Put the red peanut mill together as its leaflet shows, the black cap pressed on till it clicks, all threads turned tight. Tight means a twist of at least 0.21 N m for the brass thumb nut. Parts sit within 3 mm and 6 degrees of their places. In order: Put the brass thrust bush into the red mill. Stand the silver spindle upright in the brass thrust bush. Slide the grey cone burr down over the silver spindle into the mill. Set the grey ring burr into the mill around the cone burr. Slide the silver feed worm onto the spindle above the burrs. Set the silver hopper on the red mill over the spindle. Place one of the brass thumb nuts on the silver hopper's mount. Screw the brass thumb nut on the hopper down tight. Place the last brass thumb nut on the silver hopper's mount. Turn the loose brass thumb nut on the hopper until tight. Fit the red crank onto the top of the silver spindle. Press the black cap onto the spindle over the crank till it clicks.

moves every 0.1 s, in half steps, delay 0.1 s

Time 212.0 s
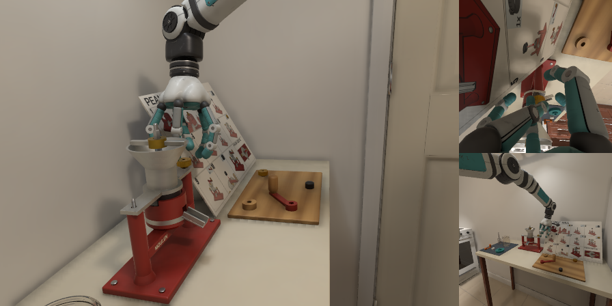C515 R474541410495597474550480416052t500526630i535488647m528538647r474513655l455486647e559444376

R527500464
R504500459
R481500469
R464500483
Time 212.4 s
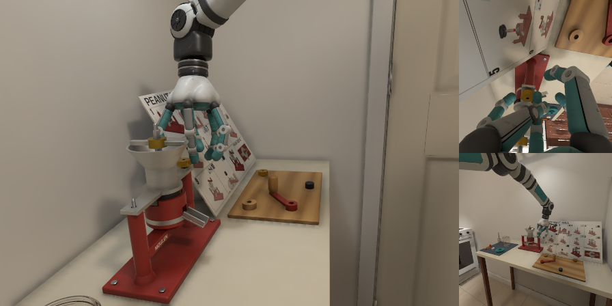C515 R478541404496597474550480416043t500527629i535488647m528538647r495515652l455486647e560435374

R457498506
R459498523
R481498533
R505498536
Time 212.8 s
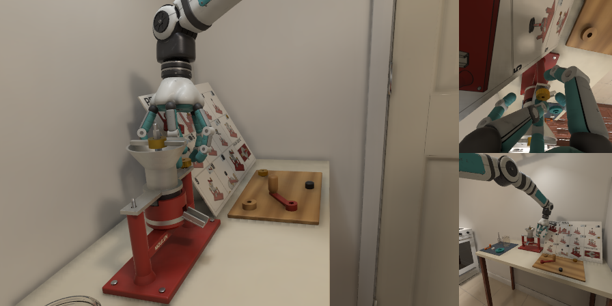C515 R470541405496597474551479416056t500526630i535488647m528538647r484531657l455486647e557446374

R528496526
R542496511
R545496490
R540498473
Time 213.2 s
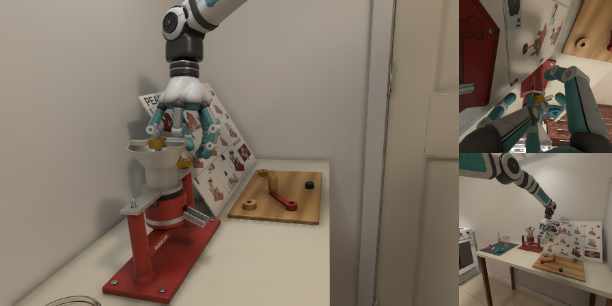C515 R474541410495597474550480416050t500526630i535488647m528538647r476513655l455486647e559444377

R525500462
R503500460
R479500470
R464500483
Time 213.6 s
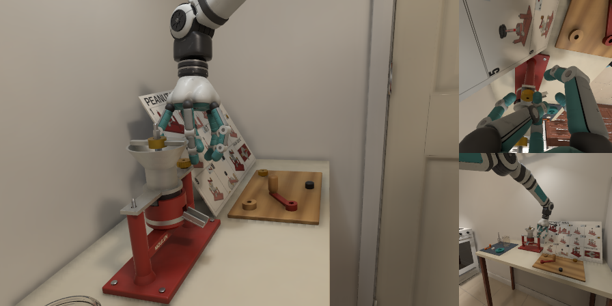C515 R478541404496597474550480416044t500527629i535488647m528538647r495516653l455486647e560436374

R459498504
R462498523
R484498533
R505496536
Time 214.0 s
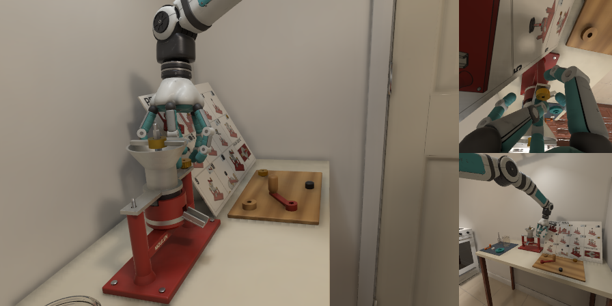C515 R470541405496597474551479416055t500526630i535488647m528538647r484530657l455486647e557446374

R528496526
R542496511
R545498490
R541498475
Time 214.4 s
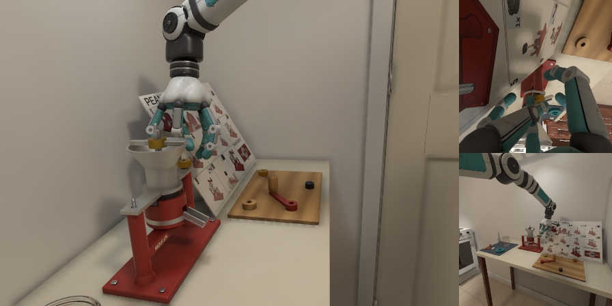C515 R474541410495597474550480416051t500526630i535488647m528538647r475513655l455486647e559444377

R527500464
R503500460
R480500467
R466500479
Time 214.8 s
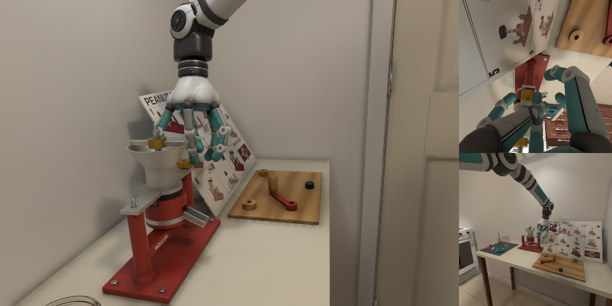C515 R478541404496597474550480416044t500527629i535488647m528538647r495515652l455486647e560436374

R464498486
R472498490
hold
R503496497
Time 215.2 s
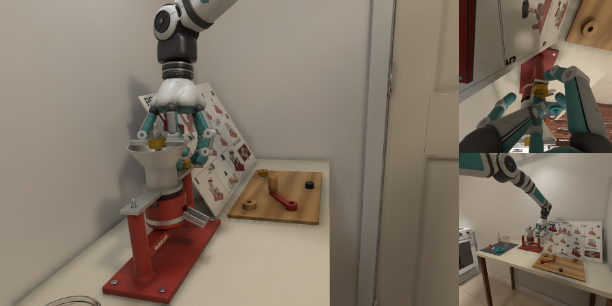C515 R472541401496597474550480416050t500526630i535488647m528538647r488524656l455486647e557441373

hold
hold
R506498500
R508498506
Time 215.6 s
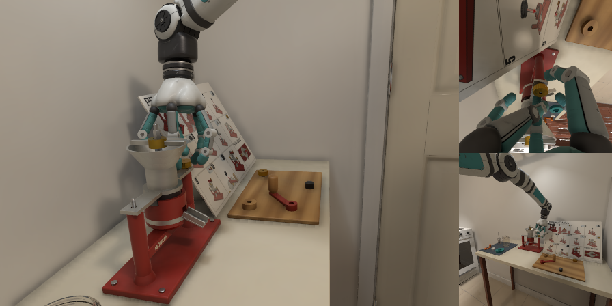C515 R472541401496597474550480416050t500526630i535488647m528538647r487523655l455486647e557441373

R497498518
R485498529
R490498535
R506498534
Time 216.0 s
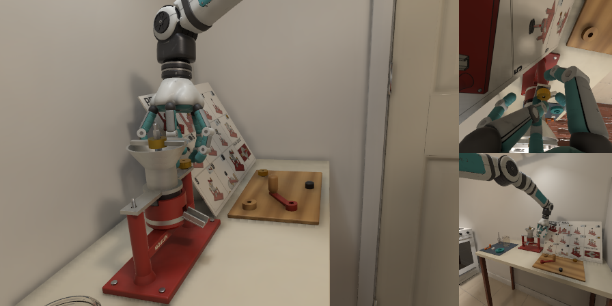C515 R470541406496596474550479416054t500526630i535488647m528538647r483527657l455486647e557446374

R527498525
R540498510
R543498489
R541498475
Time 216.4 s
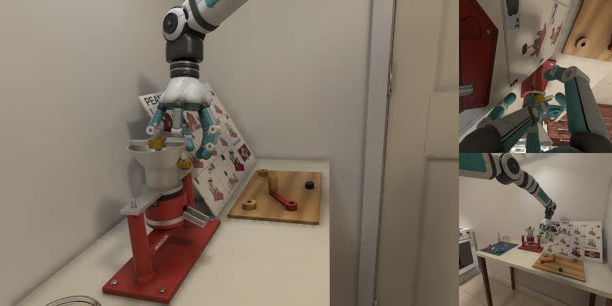C515 R474541410495596474549480415053t500526630i535488647m528538647r473515655l455486647e559444377

R529498464
R513498460
R494498466
R480498475
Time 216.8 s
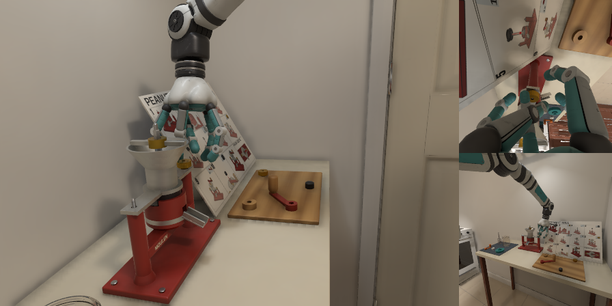C515 R476541405494597475548481415046t500526630i535488647m528538647r480494647l455486647e560435374

R480500477
R486500475
R496502480
hold
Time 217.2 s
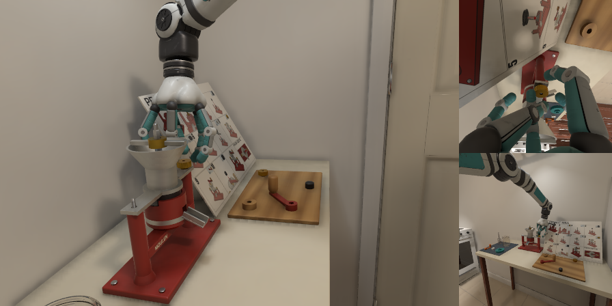C515 R471541402495597475549480415042t500526630i535488647m528538647r487505651l455486647e558440373

hold
hold
hold
hold
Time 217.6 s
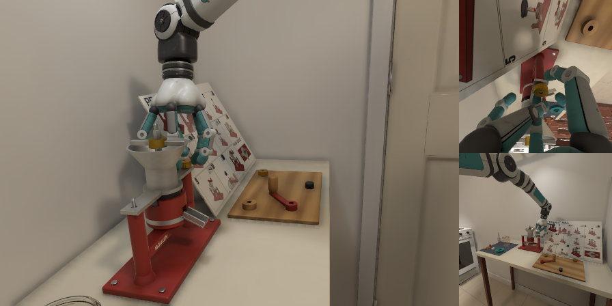C515 R472541401496597474550480416049t500526630i535488647m528538647r488522655l455486647e557441372

R503490497i491507508m490487508l514509508
R503480497500502500500i491508508m487483509l518512509
R507474496500510494500l517511506
R513474497501518489500
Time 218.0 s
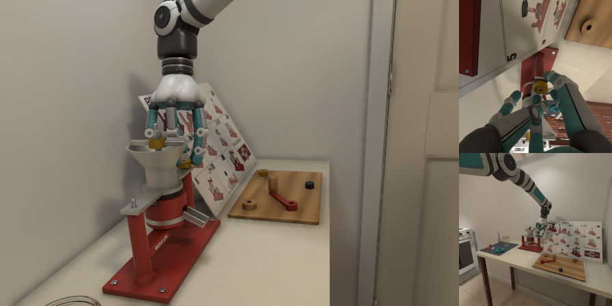C515 R472539401496597474548479415041t500526630i531494655m521529656r488522655l465493656e558440372

R512484495502522487500i495502500
R509494495504522486500i496501500
R507498496502522485500i498500500
R506498498502520487500l501501500
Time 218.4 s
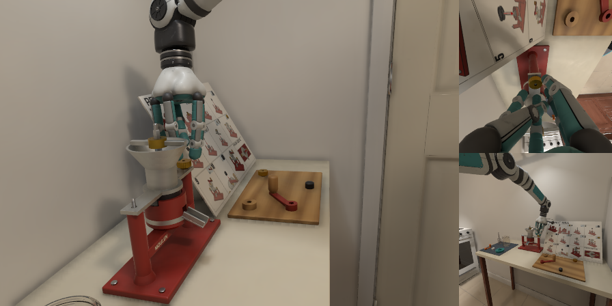C515 R474536401502597476531477408035t500526630i525496655m515521656r488522655l473498655e557438371

R506498498502512493500
hold
hold
R502498499
Rt500491506
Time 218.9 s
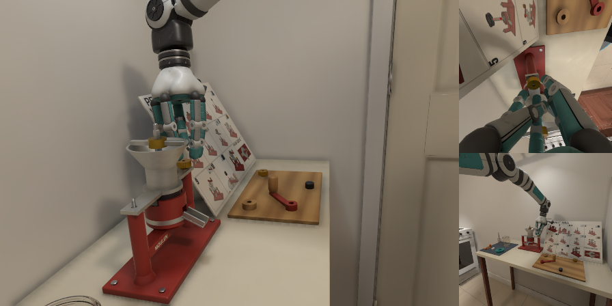C515 R474536401505597477523476406035t500526630i525496655m515521656r488522655l474499656e557440371

Rt500489508
Rt500488508
Rt500487507
Rt500486507
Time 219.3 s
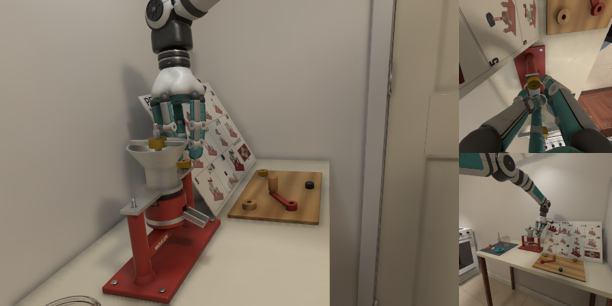C515 R474536401505597477523476406028t500516637i525496655m515521656r488522655l474499656e557440371

Rt500485506
Rt500485506
Rt500485505
Rt500485504
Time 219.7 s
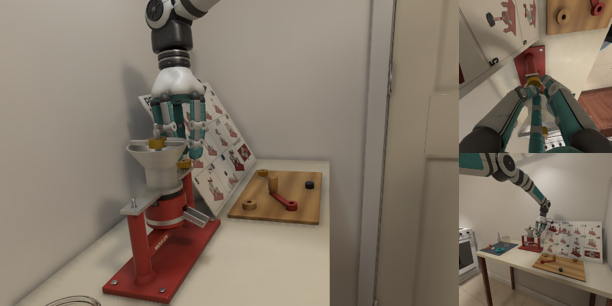C515 R474536401505597477523476406019t500498645i525496655m515521656r488522655l474499656e557440371

Rt500485503
Rt500485502
Rt500485501
Rt500485500
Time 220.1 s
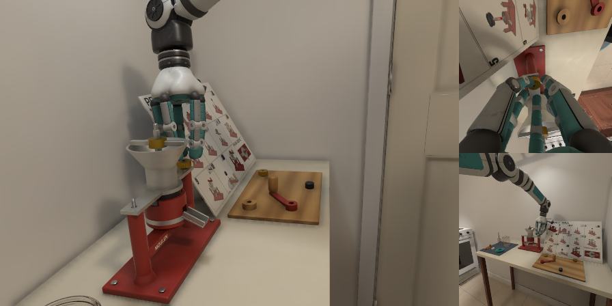C515 R474536401505597477523476406032t500479650i525496655m515521656r488522655l474499656e557440371

Rt500492498
Rt500500497
R503500497t500503497
R502504496
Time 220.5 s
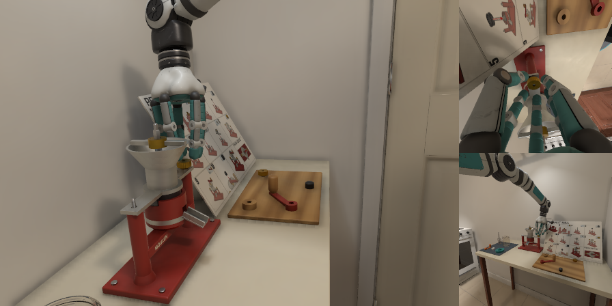C515 R474536401505597477523476406040t500467648i525496655m515521656r488522655l474499656e557440371

R502506496t500501499
R502508496t500503498
R502510496
R500510497t500501499
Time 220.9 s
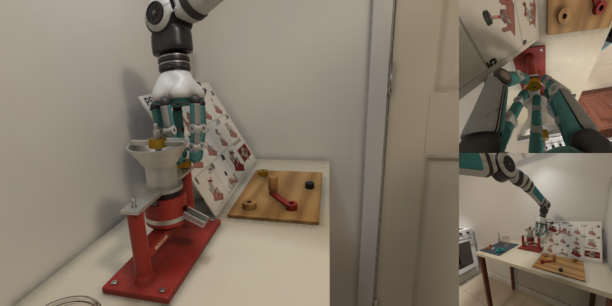C515 R474538400505597477523476406037t500470646i525496655m515521656r488522655l474499656e556441371

R500506497t500498501
R502504496t500497502
hold
hold
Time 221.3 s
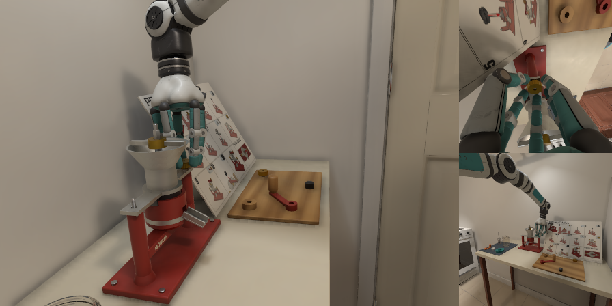C515 R474540400504597477523476406038t500470646i525496655m515521656r488522655l474499656e556442371

hold
hold
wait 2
R503498497500500500500t500509504i494498498m502503500r493505501l501493500
Rt500510503i483501494m493490496l512497497
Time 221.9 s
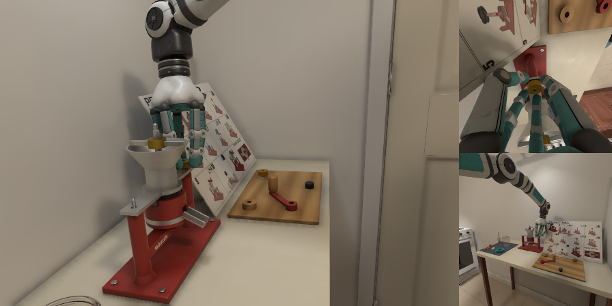C515 R474540400504597477523476406038t500469647i524496655m515521656r488522655l474498656e556442371

Rt500514500i480503492m488483493l520501494
Rt500521494i481504491m489484493r494506500l519504493
Rt500521492i481503491m489484491r508487495l520503492
Rt500523490r510486495
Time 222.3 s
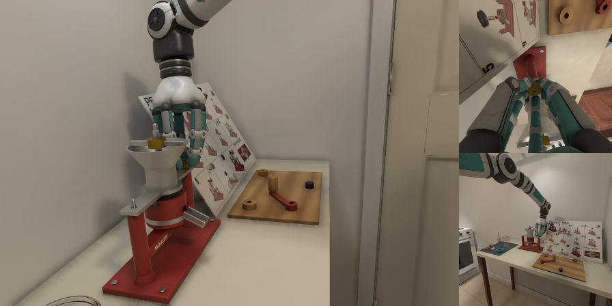C515 R474540400504597476523476406026t500482650i516497652m510515654r485522655l479495655e556442371

Rt500527485m489482491r509487495
Rt500530481l519501493
Rt500532477
Rt500533476i482501492
Rt500533475m488481490
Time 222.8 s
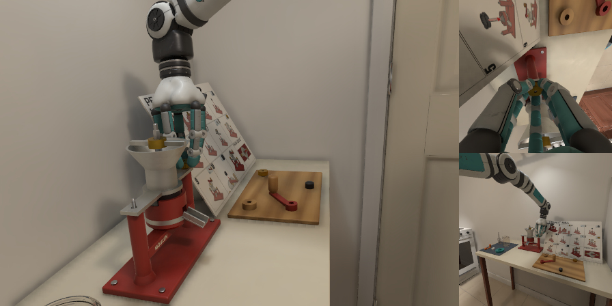C515 R474541401504597477523477406022t500484649i517497652m511517654r487519654l479496654e556442371

R502494490
R502494490500506500500
R504494489502530499500
R504494489502558499500
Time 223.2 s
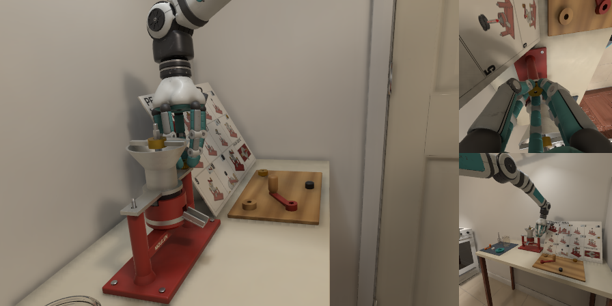C515 R474541401504597477518477404022t500485648i516498652m510517654r487519654l479496654e556442371

R505494488500580500500
R504494486500592500500
R501494486499596498500
R499494487497596500500
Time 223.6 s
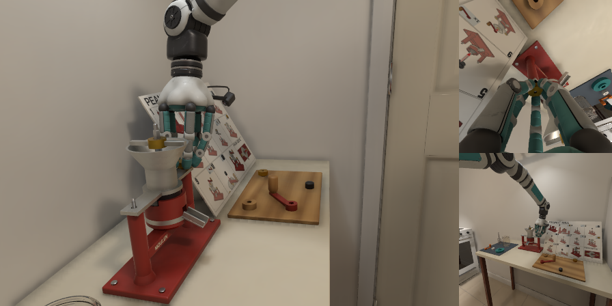C515 R475541400491597479459477411022t500485648i516497652m510517654r487519654l479496654e560432371

R498494489494592500500
R495494488493588501500
R494494490492582499500
R493494492492576499500
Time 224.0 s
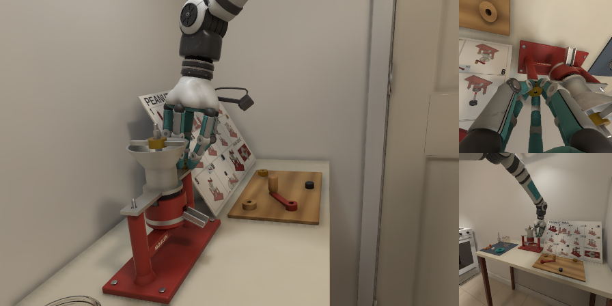C515 R475541400479597486413475458022t500485648i516497652m510517654r487519654l479496654e563424369

R492494494492566499500
R490494495492556499500
R490494495493534501500
R490494498
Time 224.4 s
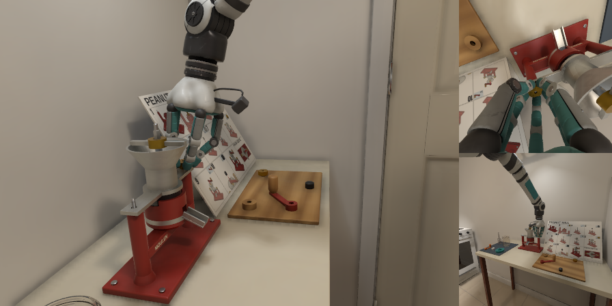C515 R476541399476597491403476499022t500486648i515495652m512516654r488520654l478499654e564420367

R490494498498504501500l520497493
Rm486482490
Ri485504493l520496493
R490492498t500538477i508502503m502505502r499502501l496499501
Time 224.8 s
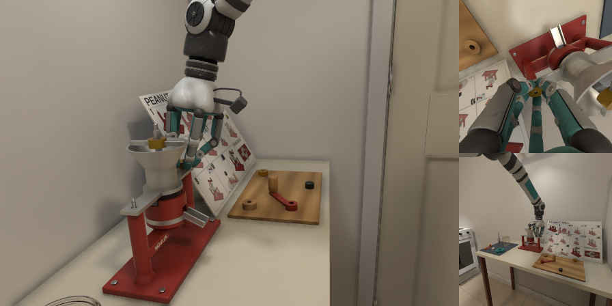C515 R476541399475597491403476505022t500486648i515495652m512516654r488521654l478499654e564420367

R490484498t500548473i510502503m503506502l495499501
R489476499500494503500t500546475i511502503r499501501l495499501
R481470503502466506500t500541474i507500502m503504501r500498500
R480472507505436509500i503499501m502502500r501497500l499500500
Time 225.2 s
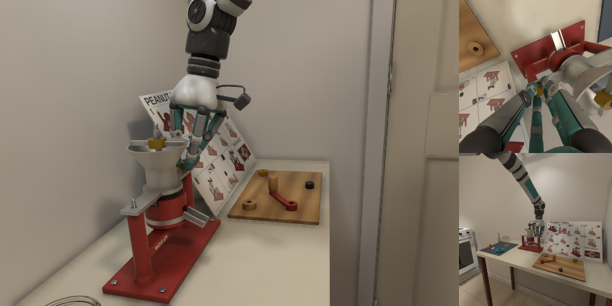C515 R477539398477597489403477500023t500497649i524497655m514520656r484527657l474498655e565420367

R475478511506422510500i500499500m503503501r503496499l501500500
R475478511505420512500m501501500r504494499
R474480510505420512500t500534474m499499499r506494499
R474478507505420512500m498498499r506493498
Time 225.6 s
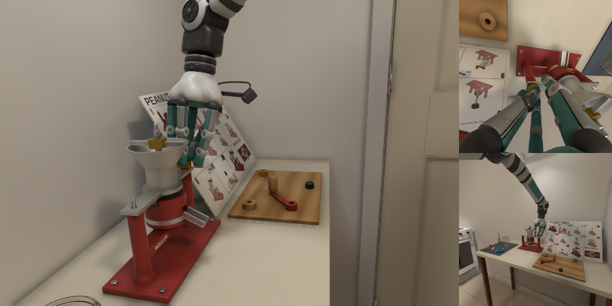C515 R478539400484596479419475447023t500500647i525497655m516523656r484527657l473497656e564424370

R473478502505420512500t500535472r504494499
R487490498504418507500t500516485r500498500
R502500499502418506500t500499501r499501500
R504496502504420507500t500493507r498504501
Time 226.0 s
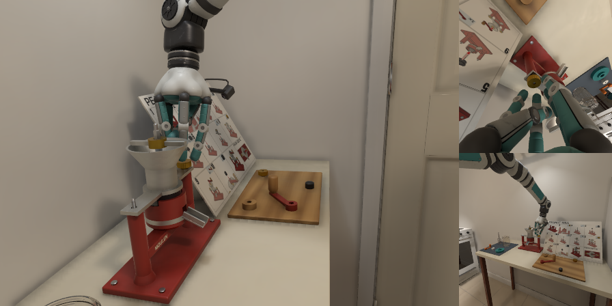C515 R474537400494596474467474410038t500533622i525496655m514521655r488520655l474498655e560432371

R503496500505422506500t500494507
R503498500504428505500r499501500
R502498499501454502500r499501500
hold
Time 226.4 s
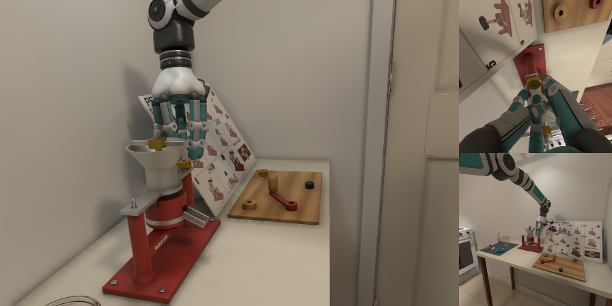C515 R474536401504597476520476405035t500526630i525496655m514521655r487522656l474498655e557439371

Rr500500499
Rr501499500
Rt500491506r501499500
Rt500489508
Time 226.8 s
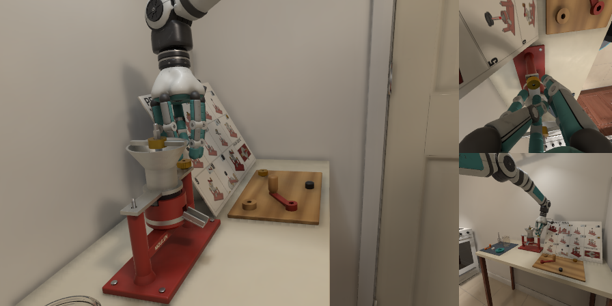C515 R474536400505597476523476406035t500526630i525496655m514521655r487523656l474498655e557441371

Rt500488508
Rt500487507
Rt500486507
Rt500485506
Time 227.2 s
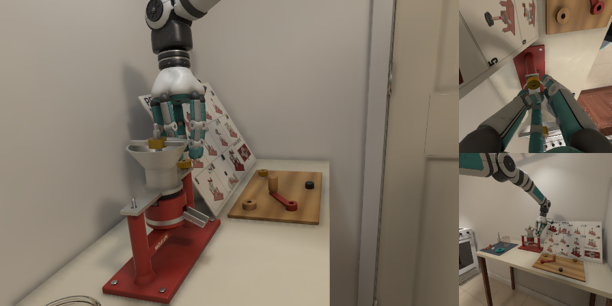C515 R474536400505597476523476406024t500510640i525496655m514521655r488522656l474498655e557441371

Rt500485506
Rt500485505
Rt500485504
Rt500485503
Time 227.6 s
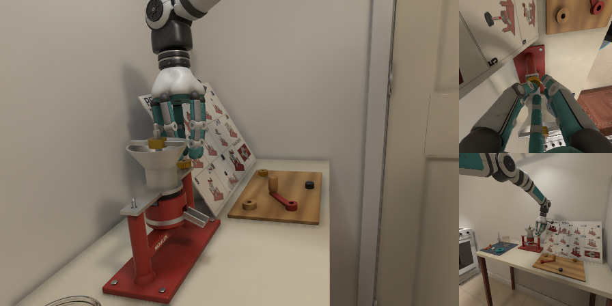C515 R474536400505597476523476406024t500491648i525496655m514521655r488522656l474498655e557441371

Rt500485502
Rt500485501
Rt500485500
Rt500492498
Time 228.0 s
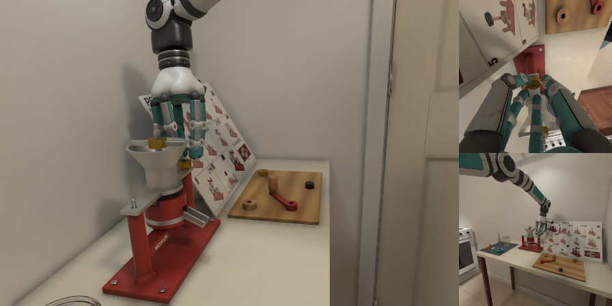C515 R474536400505597476523476406036t500472650i525496655m514521655r488522656l474498655e557441371

Rt500500497
R502500499
R502504499
R503506497t500502499
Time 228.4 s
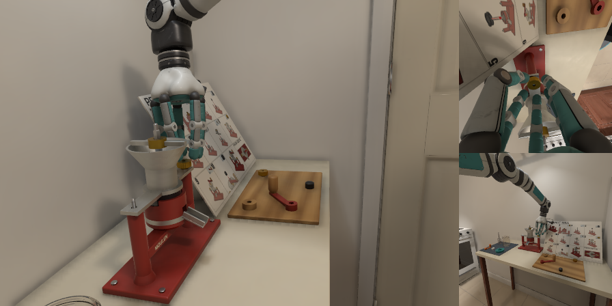C515 R474537400505597476523476406038t500469647i525496655m514521655r488522656l474498655e557441371

R502508496t500503498
R500510494t500503498
R502510496t500501499
R502508496t500499500
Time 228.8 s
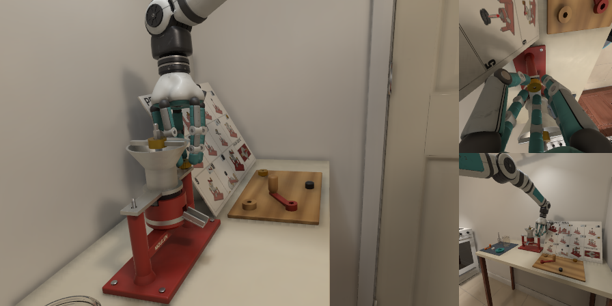C515 R474539400505597476523476406036t500472645i525496655m514521655r488522656l474498655e556442371

R503504497t500497501
hold
Rt500498501
hold
Rt500510500i507493501m506506500r493505501l494492501
Rt500510503i488499496m494491496r501494498l511497497
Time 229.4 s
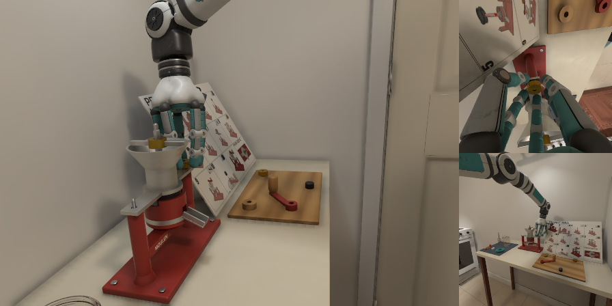C515 R474540400505597476523476406038t500469646i525496655m514521655r488522656l474498655e556443371

Rt500510503i480503493m489484493r507486495l520501494
Rt500515499m488484493r497503500l520504493
Rt500506497i482505492m489485491r500499499l519505492
Rt500523490i482505491m489484491r506491496
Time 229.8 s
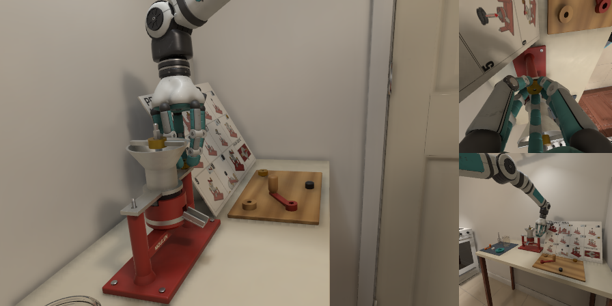C515 R474540400505597476523476406023t500479650i518495653m510515653r488517654l480494654e556443371

Rt500525488i482504492l519503492
Rt500523489i483503492m490483491r506492496l520503492
Rt500526486i484502493l520502492
Rt500528484r506491496l520501492
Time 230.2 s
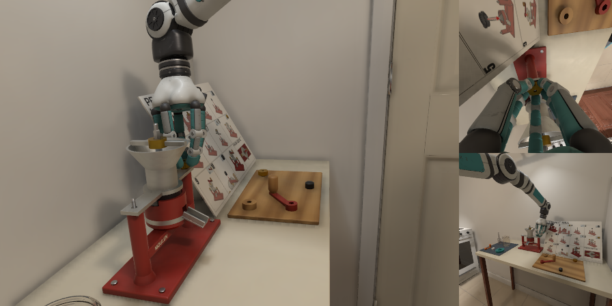C515 R474540400505597476523476406022t500483650i517497652m510517653r488518654l480496654e556443371

R502496493500498500500t500530481i484501493
hold
hold
R505496490500530500500
R505496490502564499500
